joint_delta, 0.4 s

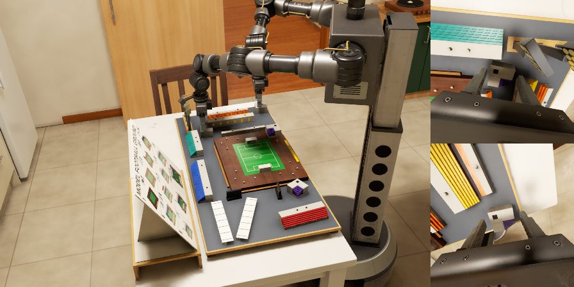R joints 96 22 -121 116 -61 -7 -15, 437 -177 92, 0 0 -100, 26 -96 0, 71. L joints 89 -8 -125 40 -65 25 -20, 646 71 92, 0 0 -100, 28 -96 0, 64. Torso joints 737. Base. Camera 147 1646 1090, 23 -80 -56, -97 -24 -6

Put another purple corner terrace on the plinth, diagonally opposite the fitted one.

L471495491481521488498500 B500500500
